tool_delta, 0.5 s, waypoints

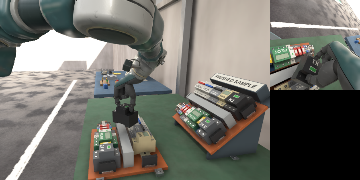R -37 224 579, 1 100 1, -80 0 60, 26, tips 15 18 124, 16 72 125, 6 45 63, -10 42 56, -22 42 51. Base. Camera 390, 0 27 96, 100 0 0

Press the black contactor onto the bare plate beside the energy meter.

R536382515500500410485t501517497i502483496m500500500r500500500l500500500 B500500500
